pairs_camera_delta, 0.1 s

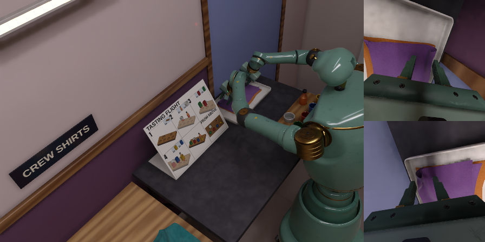R 367 -236 1953, -22 46 86, 72 67 -18, 40. L 244 -119 1859, -20 47 86, -72 -67 20, 40. Base. Camera 1276, -12 -71 -69

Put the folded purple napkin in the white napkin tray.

R: position x=-2 y=-14 z=-13 rotation rx=+0.1 ry=+0.0 rz=+0.0 | L: position x=-3 y=-13 z=-12 | base forward=+0 left=+0 turn_left=+0.0
